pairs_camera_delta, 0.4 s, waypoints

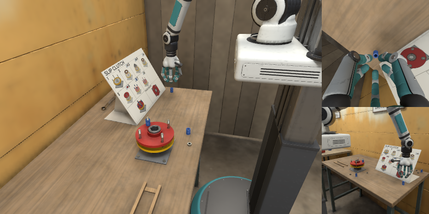R 67 -170 1266, 5 86 51, -90 -18 39, 34, tips 0 -25 146, 23 -7 147, 15 20 147, -15 20 147, -23 -8 147. Base. Camera 591, -4 -86 -51

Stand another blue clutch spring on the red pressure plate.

position x=+1 y=+54 z=+31 rotation rx=+0.1 ry=+0.0 rz=+0.0 grip=-1 index index_x=+0 index_y=+0 index_z=+0 middle middle_x=+0 middle_y=+0 middle_z=+0 ring ring_x=+0 ring_y=-1 ring_z=+0 little little_x=+0 little_y=+0 little_z=+0
